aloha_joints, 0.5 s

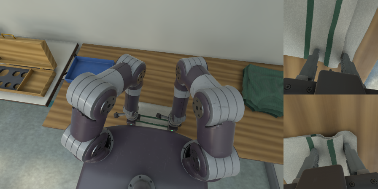R joints -16 45 53 103 1 -22 107, 255 -134 14, 1 0 -100, -100 2 -1, 58. L joints -25 35 65 93 1 -14 -66, 256 99 18, 1 0 -100, -100 1 -1, 50. Torso joints 823. Base. Head 8 62. Camera 5 9 880, 46 7 -88, 14 -99 0
[-0.434, 0.618, 1.133, 1.624, 0.009, -0.242, -1.160, 0.53, -0.278, 0.789, 0.919, 1.805, 0.009, -0.382, 1.859, 0.62, 0.823, 0.000, 0.000, 0.000, 0.141, 1.082]

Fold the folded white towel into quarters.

[-0.445, 0.621, 1.143, 1.627, 0.005, -0.256, -1.146, 0.27, -0.279, 0.795, 0.923, 1.799, 0.012, -0.394, 1.857, 0.62, 0.823, 0.000, 0.000, 0.000, 0.141, 1.082]
